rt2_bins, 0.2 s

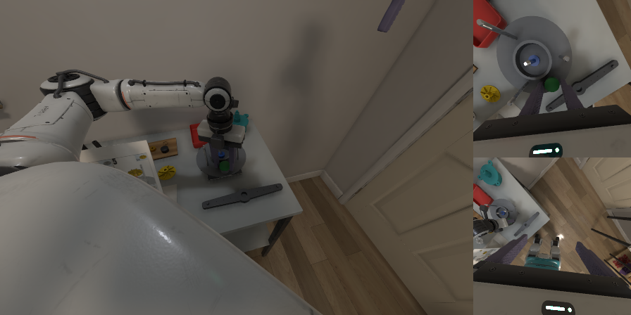R 439 -31 1335, 0 0 -100, 0 -100 0, 128. L 401 284 929, 0 0 -100, 34 -94 0, 45. Base. Head 35 48. Camera 135 45 1363, 55 38 -74, 57 -82 0

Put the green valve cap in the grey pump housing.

0 128 128 128 128 128 128 0 128 128 128 128 128 128 159 128 128 128 128 128
